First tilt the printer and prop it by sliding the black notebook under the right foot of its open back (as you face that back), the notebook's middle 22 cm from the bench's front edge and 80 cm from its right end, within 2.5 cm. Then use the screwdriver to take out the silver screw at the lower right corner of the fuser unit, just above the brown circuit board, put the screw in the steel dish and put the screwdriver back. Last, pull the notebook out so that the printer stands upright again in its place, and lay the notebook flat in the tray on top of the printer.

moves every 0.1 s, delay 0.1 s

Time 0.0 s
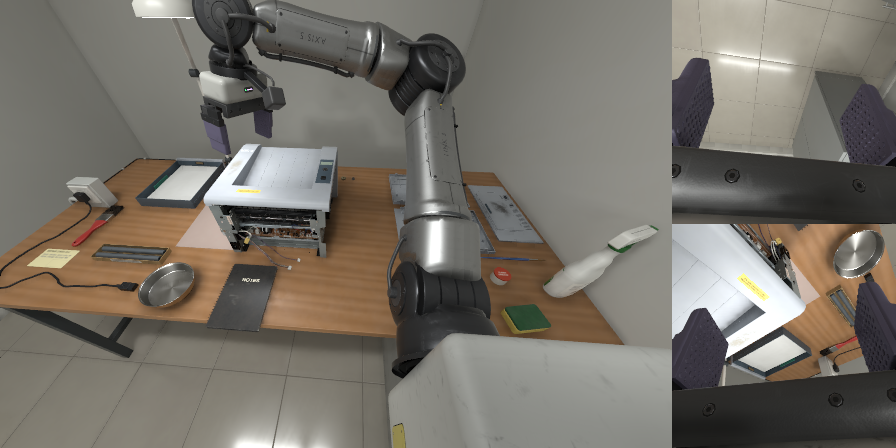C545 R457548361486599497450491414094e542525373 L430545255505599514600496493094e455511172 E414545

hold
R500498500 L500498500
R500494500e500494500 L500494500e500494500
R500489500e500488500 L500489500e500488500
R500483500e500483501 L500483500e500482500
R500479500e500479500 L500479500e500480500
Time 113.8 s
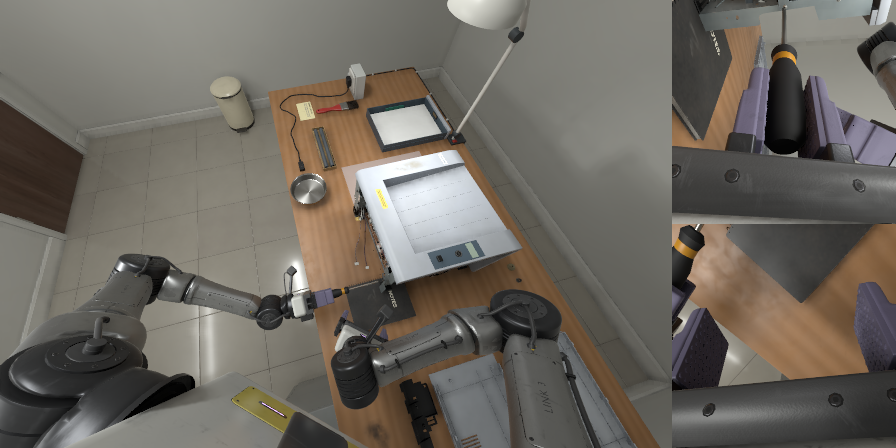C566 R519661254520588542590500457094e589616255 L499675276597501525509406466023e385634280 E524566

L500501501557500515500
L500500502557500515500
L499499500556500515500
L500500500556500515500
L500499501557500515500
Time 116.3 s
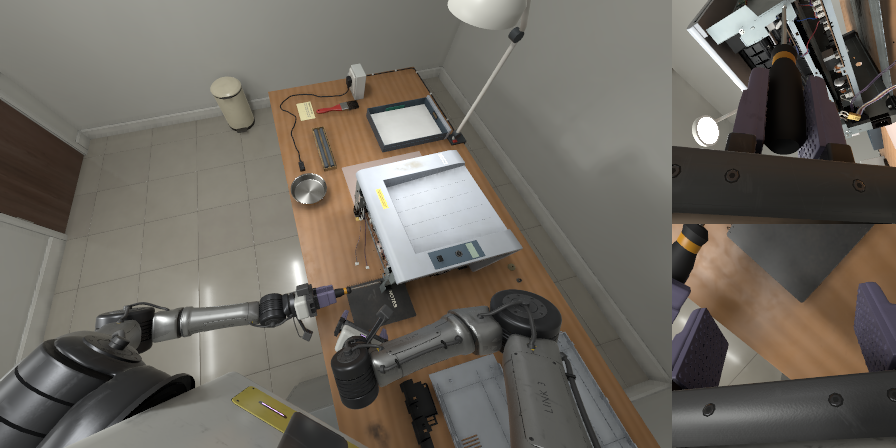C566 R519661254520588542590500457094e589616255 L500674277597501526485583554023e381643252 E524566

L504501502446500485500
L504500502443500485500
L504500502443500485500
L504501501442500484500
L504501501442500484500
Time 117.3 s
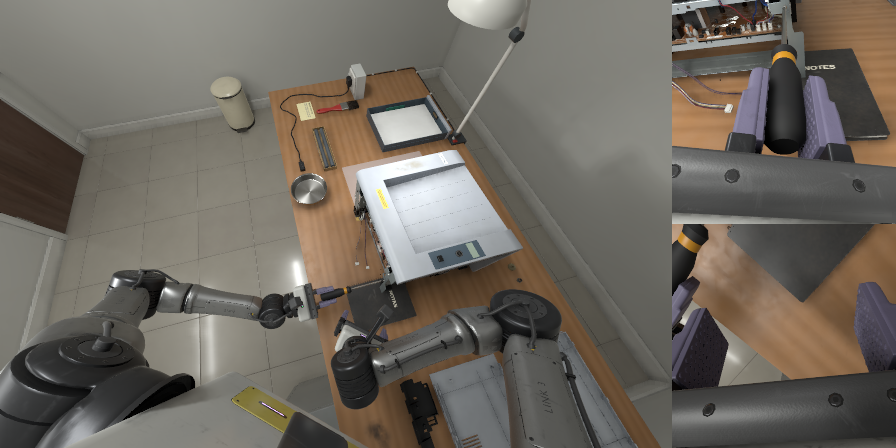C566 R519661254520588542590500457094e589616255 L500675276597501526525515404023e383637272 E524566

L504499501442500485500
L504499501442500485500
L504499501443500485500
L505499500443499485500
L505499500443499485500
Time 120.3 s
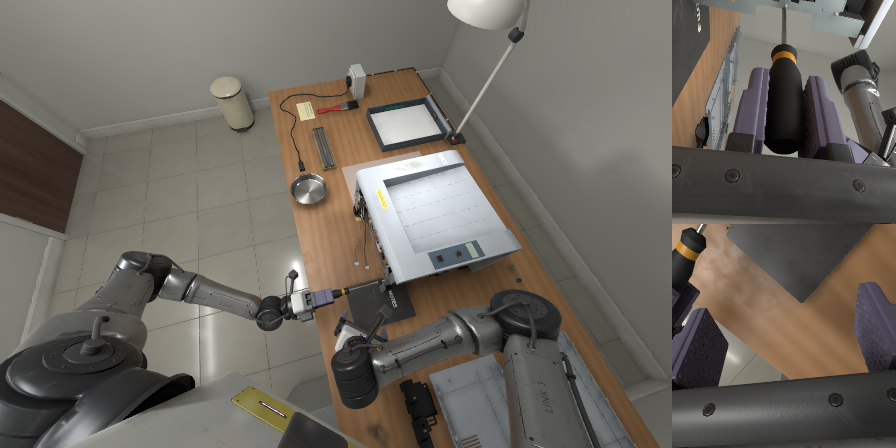C566 R519661254520588542590500457094e589616255 L499674275597500526502400496023e386634281 E524566

L500501501556500515500
L499500502556501515500
L499500502557501515500
L499500501557500515500e497503491
L500500500557500515500
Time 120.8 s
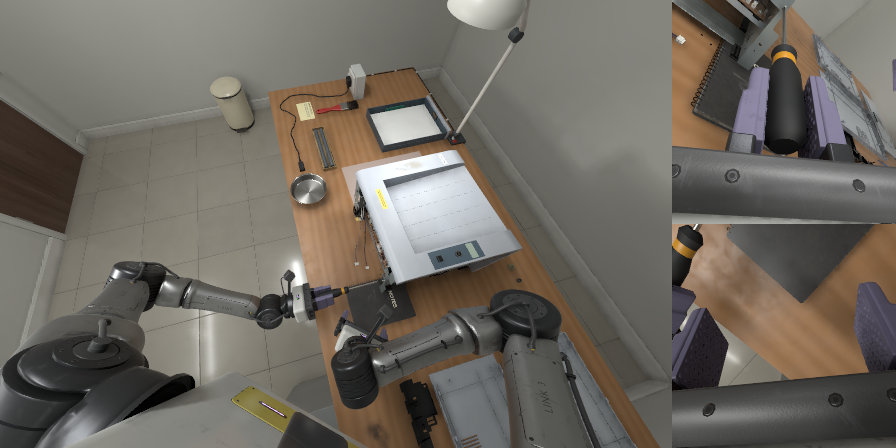C566 R519661254520588542590500457094e589616255 L499675276597501525522453415023e383635276 E524566

L500499501557500515500
L500499501557500515500
L500500501556500514500
L500499502557501515500
L500499501557500515500
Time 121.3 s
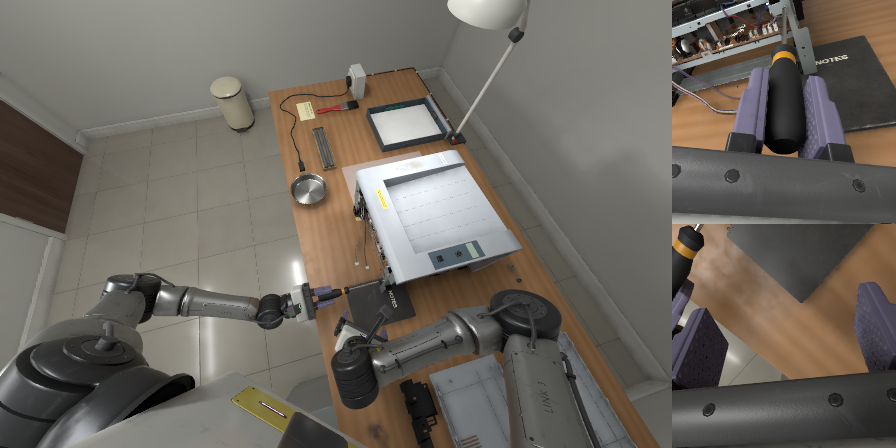C566 R519661254520588542590500457094e589616255 L499675276597500525520560423023e381638268 E524566

L499498501557500515500
L500498499556500515500
L500498499556500515500
L500498499556500515500
L500499499557500515500
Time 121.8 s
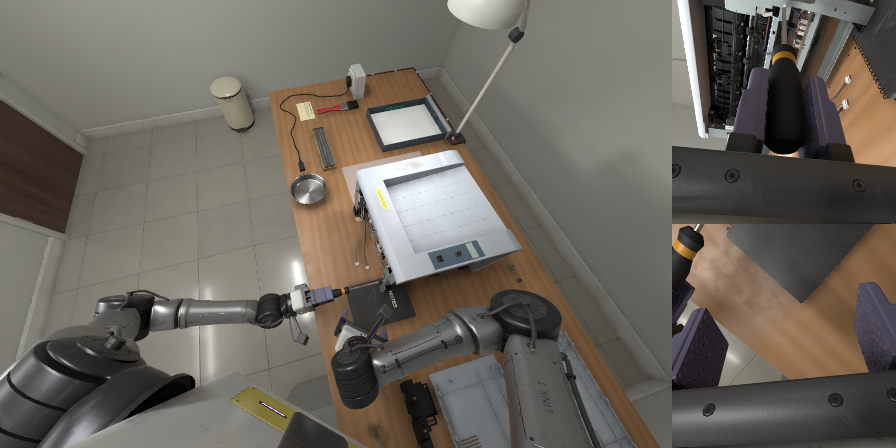C566 R519661254520588542590500457094e589616255 L498674276597501526499600501023e380640259 E524566

L501499499553500514500
L500500500534500509500
L500500500513500503500
hold
hold
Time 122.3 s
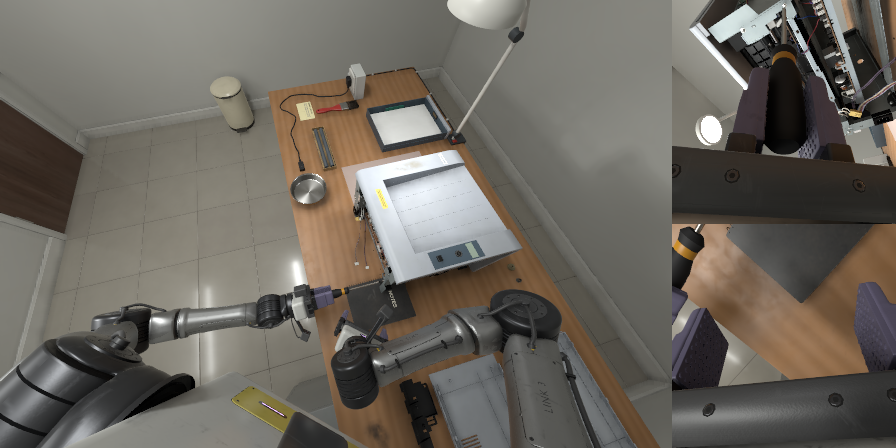C566 R519661254520588542590500457094e589616255 L499674276597500526484580558023e380642251 E524566

L502500500
L504500501500500500500
L506500502
L506499502496500499500
L504500502478500494500
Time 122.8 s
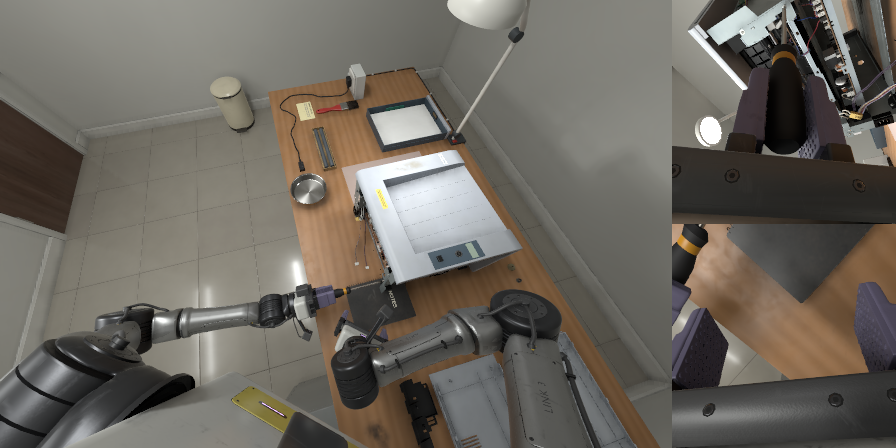C566 R519661254520588542590500457094e589616255 L500674276597500526485580558023e381643251 E524566

L504499502457500489500
L504501502446500485500
L504500502443500485500
L504501502443500484500
L504502503443501484500
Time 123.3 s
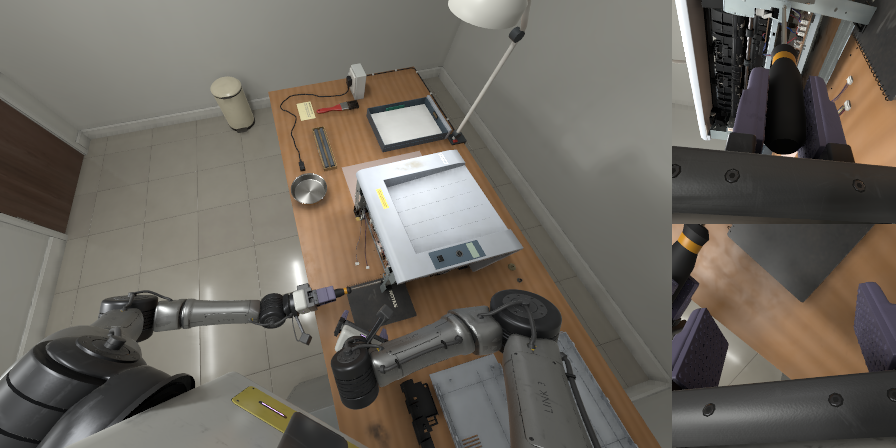C566 R519661254520588542590500457094e589616255 L500674277597501526504599483023e381641259 E524566

L504501502443500484500
L504500502442500485500
L504500501442500485500
L504500502443500485500
L504500502443500485500
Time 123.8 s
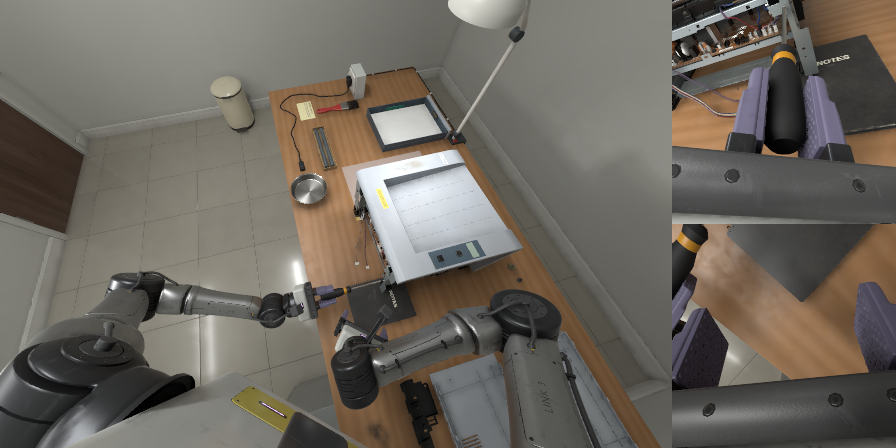C566 R519661254520588542590500457094e589616255 L500675277597500525524535409023e383638271 E524566

L504499500442499485500
L504499500442499485500
L504499500443499485500
L504501502443500484500
L504500500442499484500
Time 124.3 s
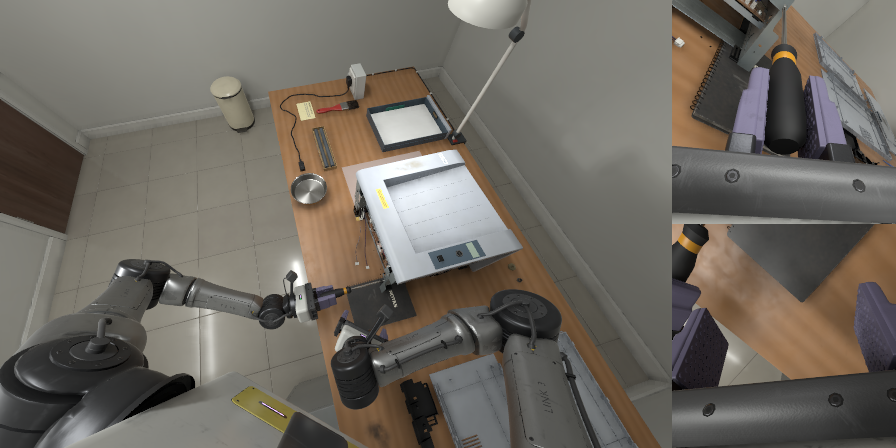C566 R519661254520588542590500457094e589616255 L500675276597500525520437425023e385636277 E524566

L504499500442499485500
L504498502443500486500
L504499502443500485500
L504498502442500485500
L504497501442499486500
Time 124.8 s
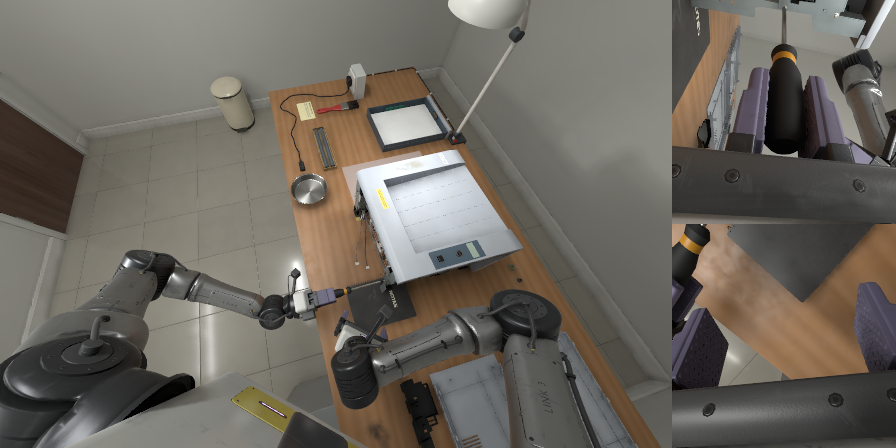C566 R519661254520588542590501457094e589616255 L500675275597500525496401514023e387634282 E524566

L504498502443500485500
L504498503443500485500
L504498503443500485500
L504498503442500485500
L504499502443499484500e506497510
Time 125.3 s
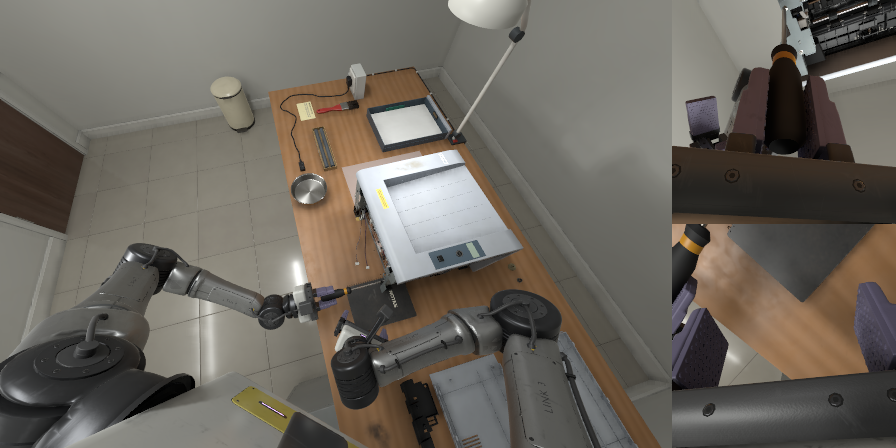C566 R519661254520588542590500457094e589616255 L500674276597501525477462590023e388633286 E524566

L504498502442499485500
L502499503446500485500
L498499502465500490500
L493500500490500496500
L492500498519500505500
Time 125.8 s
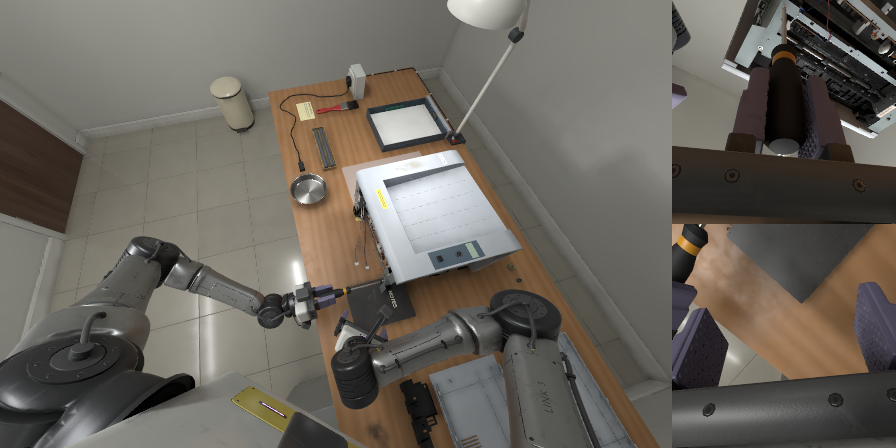C566 R519661254520588542590500457094e589616255 L500673276597500525477543587023e390631289 E524566

L495500497541500511500
L500500498553500514500
L501501499555500514500
L500500499555500515500
L499500499555500515500e497502495
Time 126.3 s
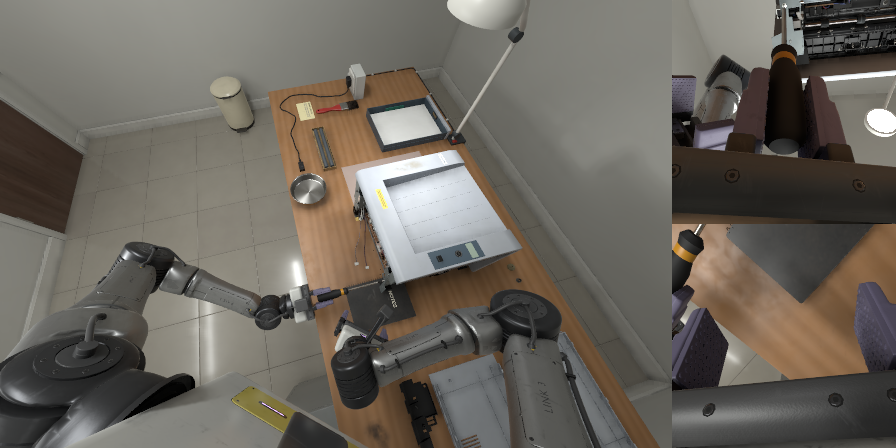C566 R519661254520588542590500457094e589616255 L498674275597500525476466591023e387631286 E524566

L500500499555500515500
L501503499556500514500
L501503499556500514500
L500501500552500514500
L499500501534500509500
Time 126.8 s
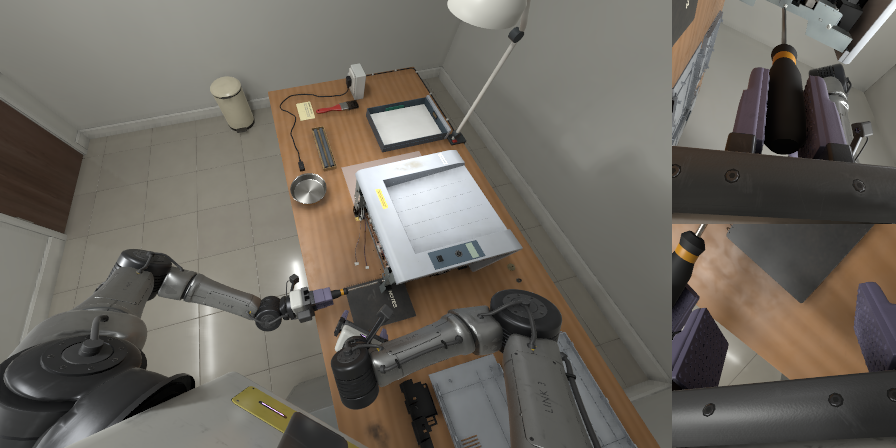C566 R519661254520588542590500457094e589616255 L498674275597500526495402520023e386633282 E524566

hold
hold
L501499500500500500500
hold
hold
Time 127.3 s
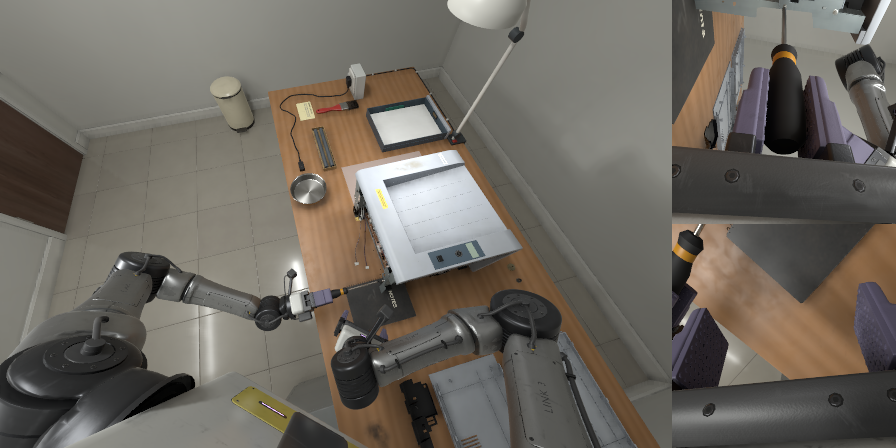C566 R519661254520588542590500457094e589616255 L498674275597500526500400500023e385633281 E524566

R498500502498502502466 L493498496
R495500504497505504500 L487496492
R490500506495510506500 L480495489
R486500508493513508500 L479495490499501499500
R482499511490516512500e496509495 L479495491
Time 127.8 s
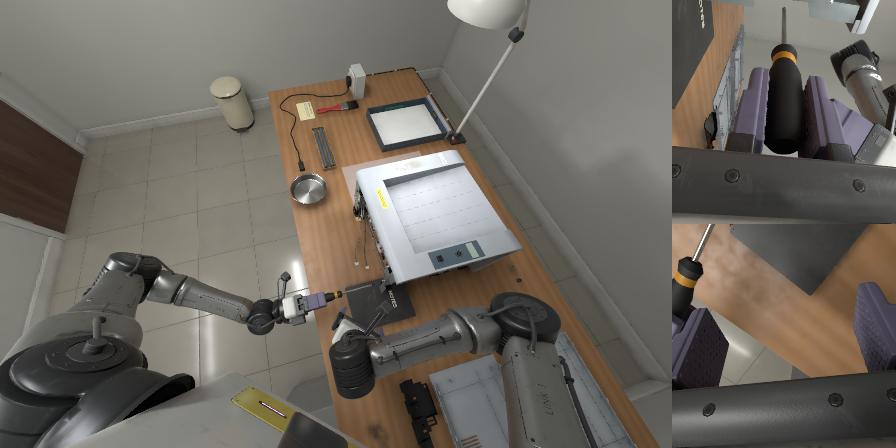C566 R516661256518592536586503448088e589618254 L492673272597500526500400500023e381631280 E524566

R480498513489519514500e495510494 L484495493
R479498514488521515500e494513493 L491496495
R477499514487521515500e492515492
R477498515487521515500
R477497515488521515500 L500500500
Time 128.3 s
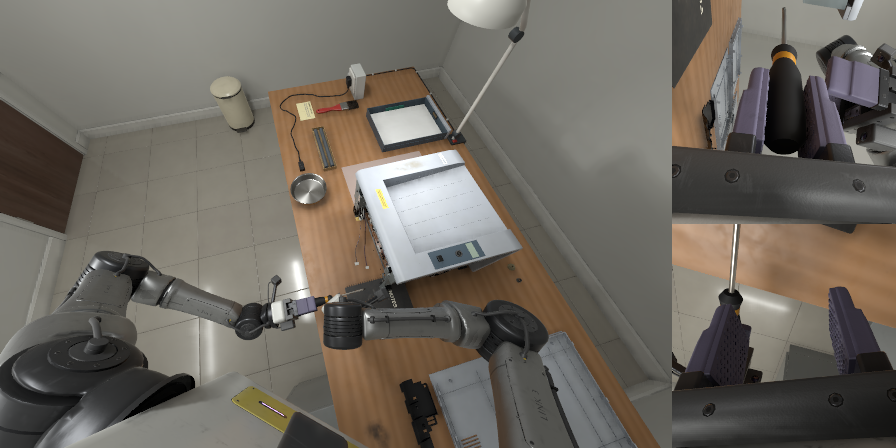C566 R505661263502599511561508421060e585624251 L487671269597500525499400501023e376627279 E524566

R477498515488521515500
R477499514489520515485
R481504512491517512500
R486512509493512509500
R492520505496507505500
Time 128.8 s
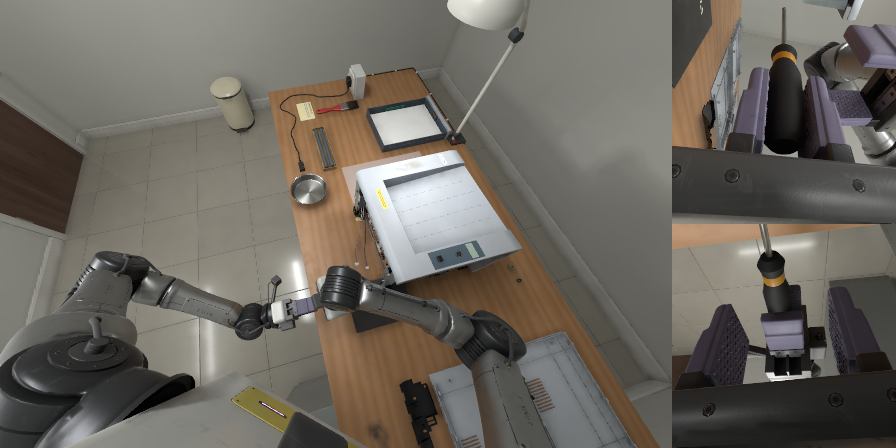C566 R495661270480598495529501404059e580632246 L487671269597500525499400501023e377627279 E524566

R497525502e499507492
R500526500e501505493
R501522501500500500474
R500513500
hold
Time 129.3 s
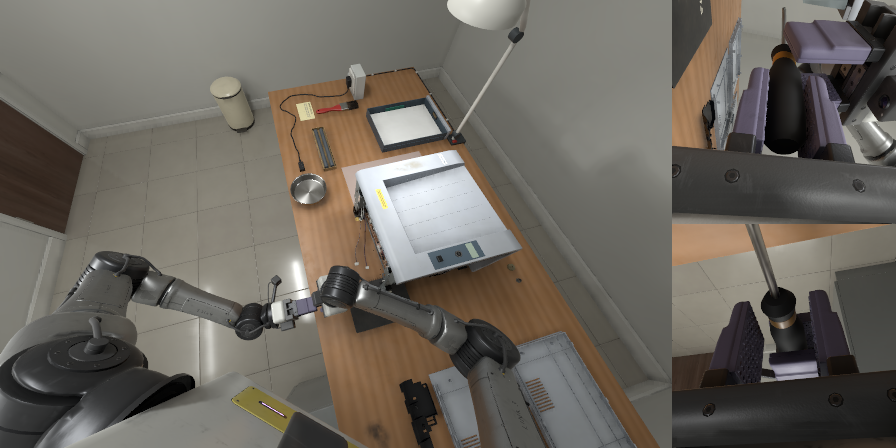C566 R493673271476597493525499403031e578636242 L487671269597500525499400501023e376627279 E524566

hold
R500500500
hold
R500500500500500500495
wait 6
L500500500500500500520
hold
hold
hold
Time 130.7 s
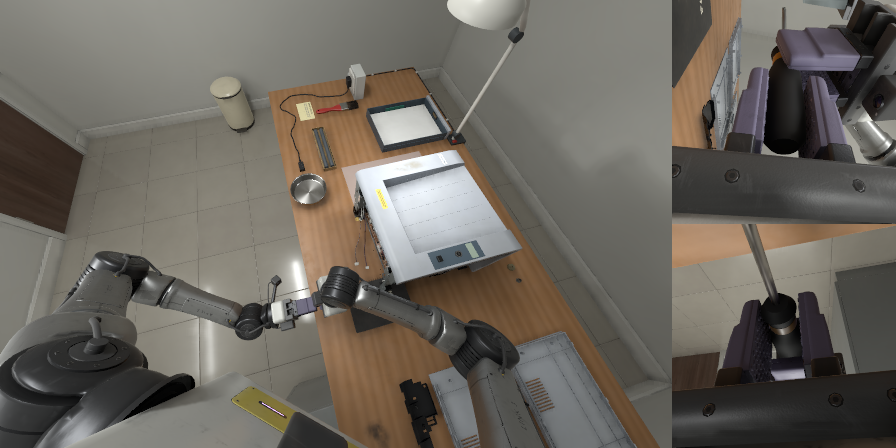C566 R493673271476597493525500403023e578637242 L487671269597500525499400501029e376627279 E524566

hold
hold
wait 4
L497500499
L490500497
L482501495
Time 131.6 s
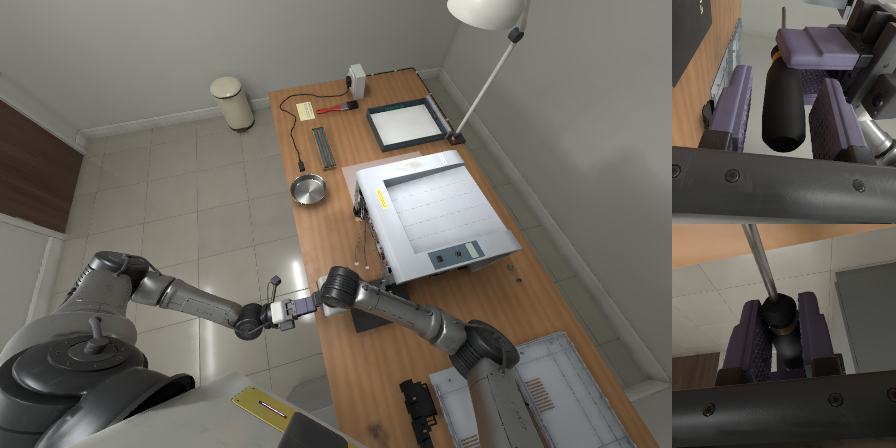C566 R493673271476597493525500403023e578637242 L486671269597500525499400501043e376627279 E524566

L474501493
L473501493
L477500494
R501497496 L486500497
R504493490
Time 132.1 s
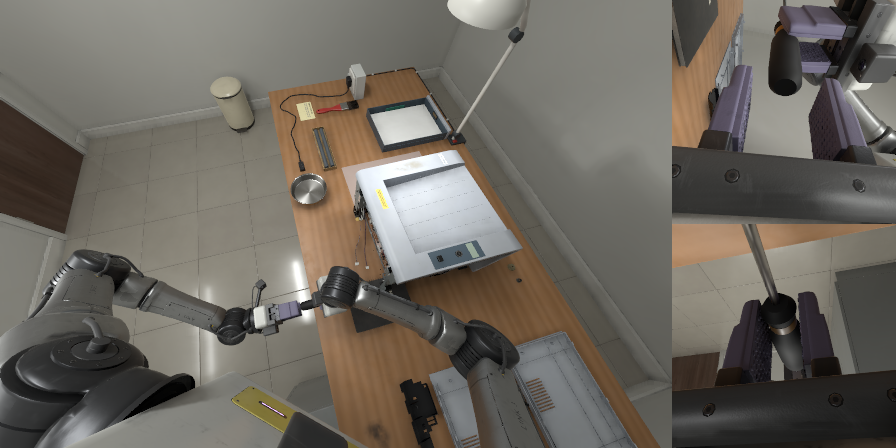C566 R493673271476597493525500403023e578637242 L474672266597500525500400501043e370622278 E524566

R506490483500498500500 L499500499
R507488478500495500500
R508491478500488500500
R509497480499480500500
R510502481499473500500
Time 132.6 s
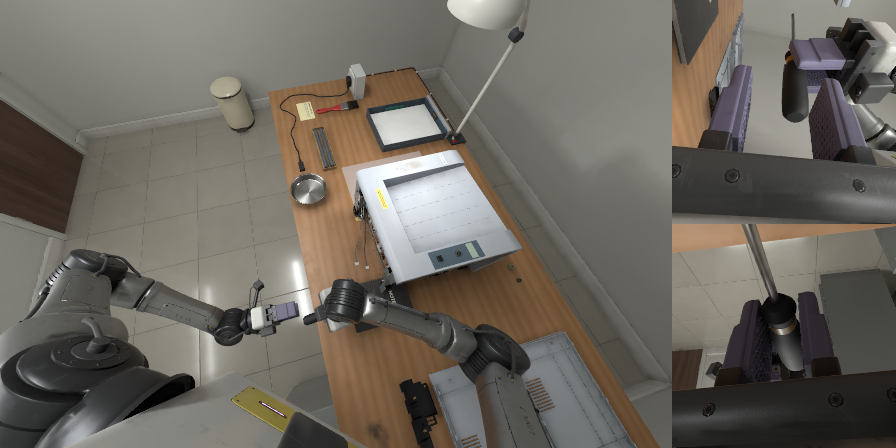C566 R497668262477597491536500407023e582636239 L473672266597500525499400501043e369621278 E524566

R511503480499469500500e512488507
R512504478500466500500e512486508 L504500501500500500472
R513504478500465500500e510487508 L511500504
R513504478499465500500e508488507 L522501507
R514503479499466500500e506489508 L531501510
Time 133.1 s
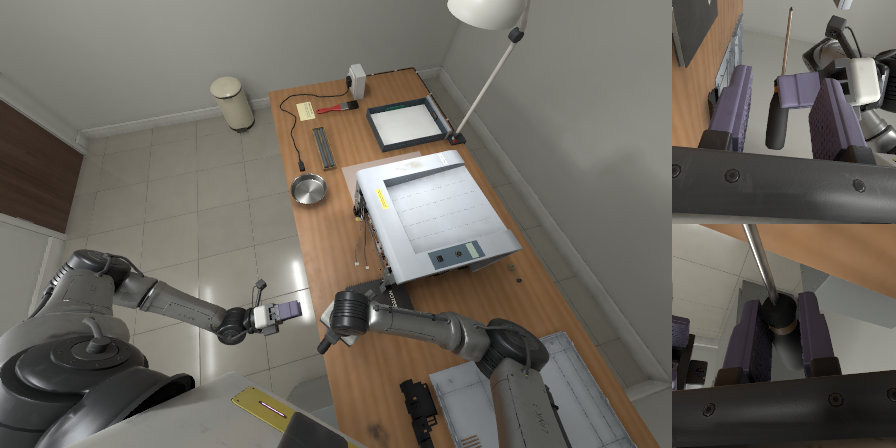C566 R502670251486597480581500442023e588631242 L476672267597500525499400501043e370621278 E524566

R514503479499465500500e505489508 L539501513501499500500
R514504479499465500500e503490508 L543502514
R513504479499465500500e502490509 L545502514
R513504479499465500500e500491509 L545502514
R512505478500465500500e499492509 L545501515
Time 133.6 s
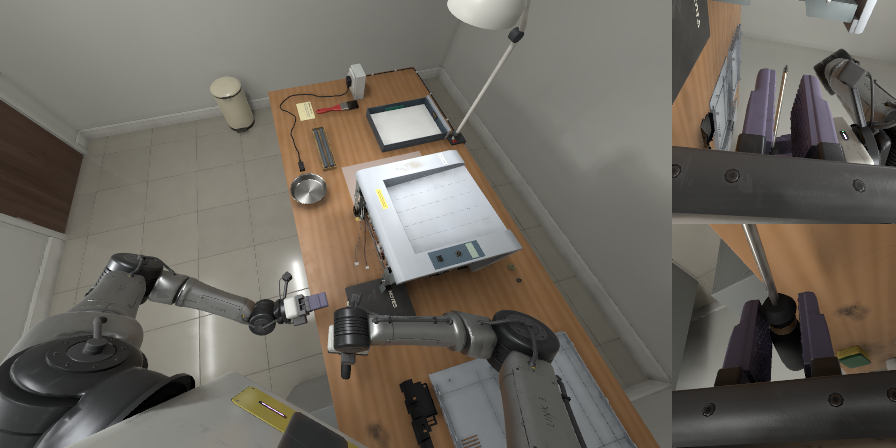C566 R509672240500597474600500500023e590625246 L497672273597499526499400500015e382632280 E524566

R511507477500466500500e496494509 L544501514
R510509475500466500500e493496509 L544502514e535517507
R509510474500465500500 L544502514500500501500
R509511473500465500500 L544502514
R509512474499466499500 L542502513
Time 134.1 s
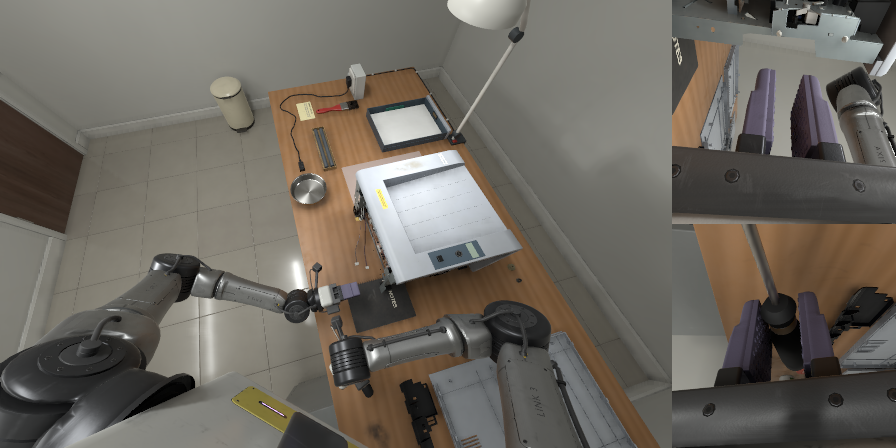C566 R515677227515597480581500558023e588622251 L520673280597500525500400500015e399642283 E524566

R509512473499466499500 L535501511
R508511474500465500500 L526501509
R507511474500465500500e478502511 L515501506
R507511474500466500500e475503511
R507511476500468499500 L500501500
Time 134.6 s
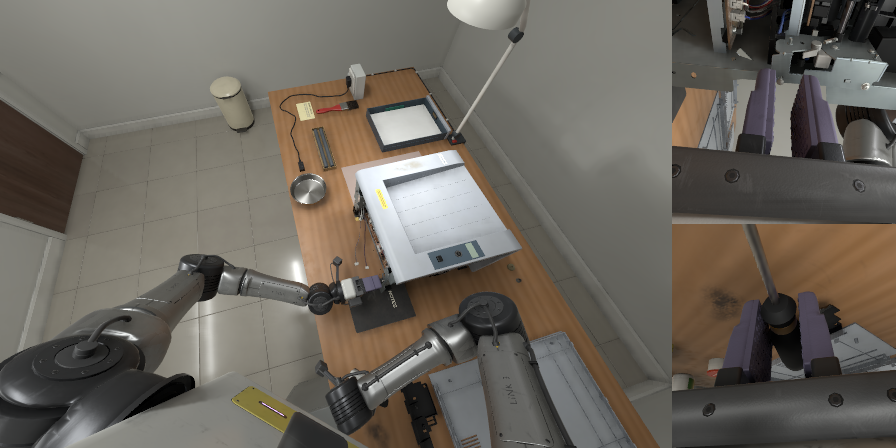C566 R519683214524597492532500595023e580624255 L534674285597500525500400500015e413646284 E524566

R507509478500471499500e481510500
R506508481500475500500e497518485
R505507484499479500500e510523473
R504505487499484499500e513521472
R502503491500489500500e509514478
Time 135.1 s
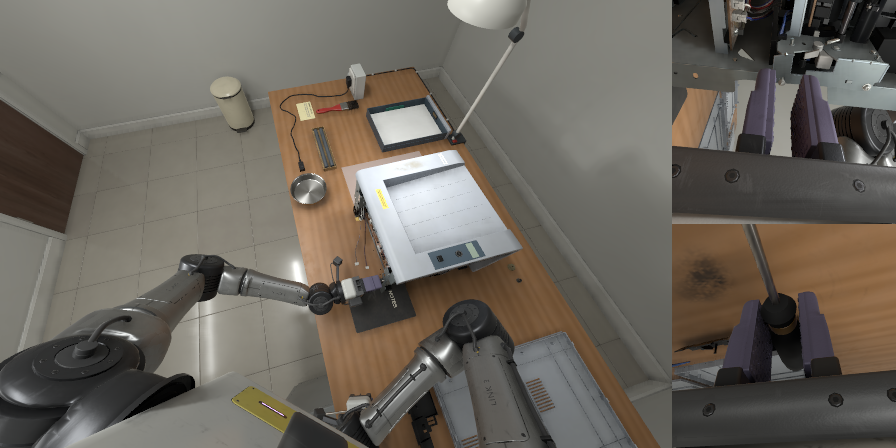C566 R522687203526597503486500599023e574630252 L534674285597500525500400500015e413646284 E524566

R501502495501493500500e506508487
Re502504494
hold
hold
hold
R500500500 L504500501
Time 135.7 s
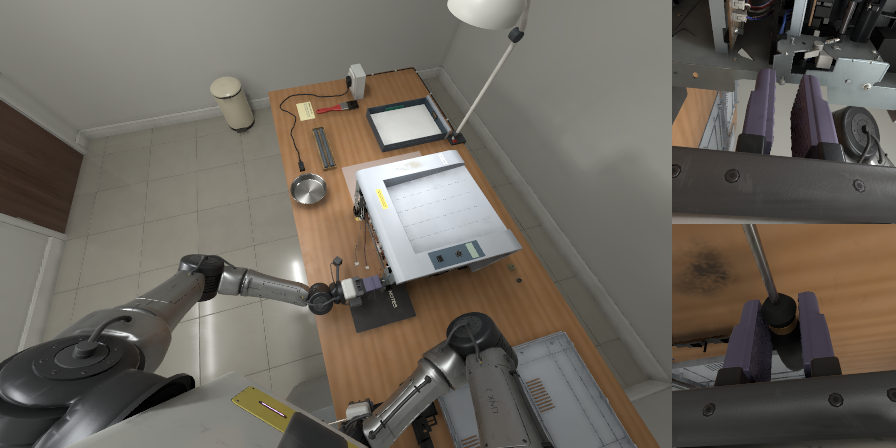C566 R523688202525597506478499598023e577634246 L534674285597500526500400500015e413646284 E524566

L509499502
R500500500 L512499503
L510499503
L506500502
hold
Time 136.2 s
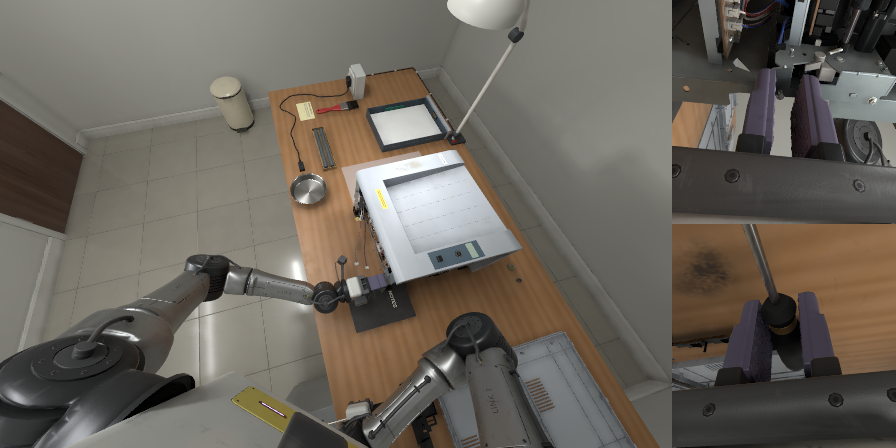C566 R523688202525597506478499598023e577634246 L538674286597500525500400500015e417647284 E524566

hold
L500500500500500500497
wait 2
L500500500500500500497
hold
L500500500500500500497
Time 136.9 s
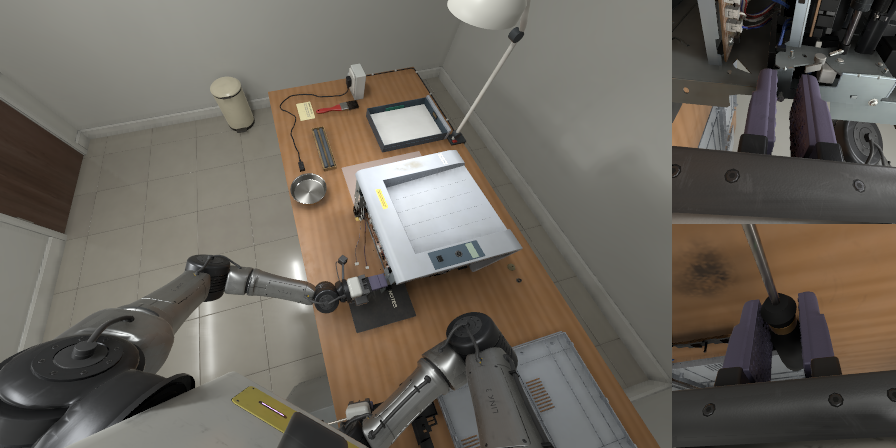C566 R522688202525597506478499598023e577634246 L538674286597500525500400500012e417647284 E524566

hold
L500500500500500500497
hold
hold
L501498500500500500497
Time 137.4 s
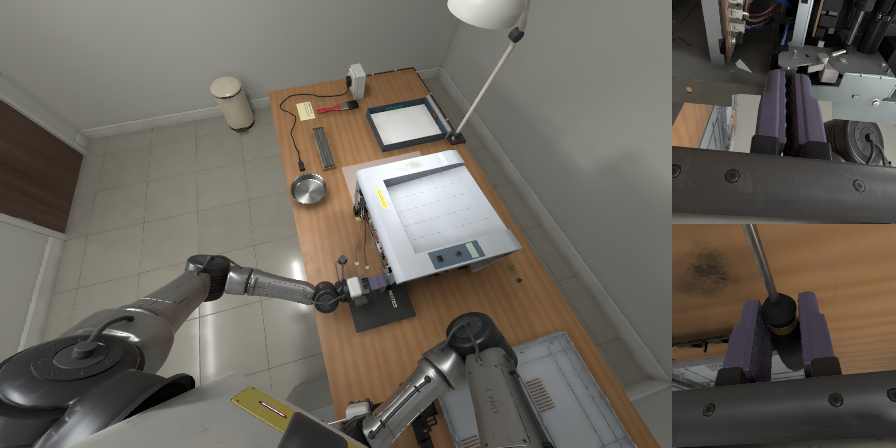C566 R522688202525597506478499598023e577634246 L538674286597500525500400500004e417647284 E524566

hold
hold
L496498499500500499506
L489498498
L480500499
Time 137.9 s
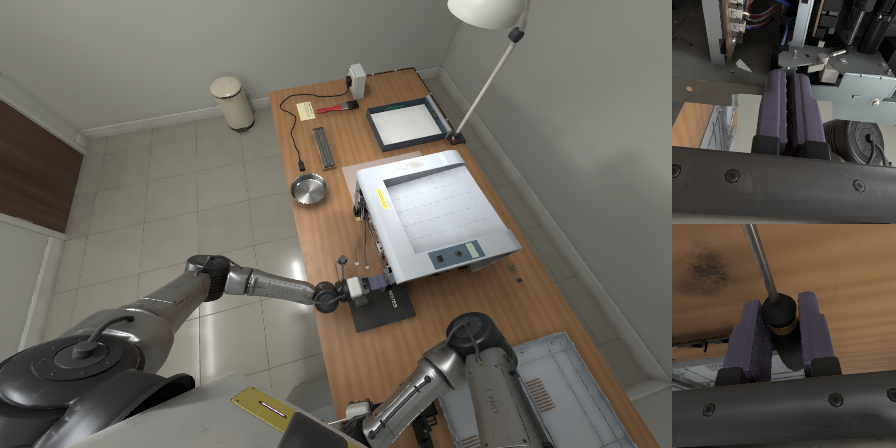C566 R522688202525597506478499598023e577634246 L538674286597500526500400500003e417647284 E524566

L472502501
L462502504500500501500
L454502510500499502500
L454502524499494506500e461479506
L460502539498489511500e466481503
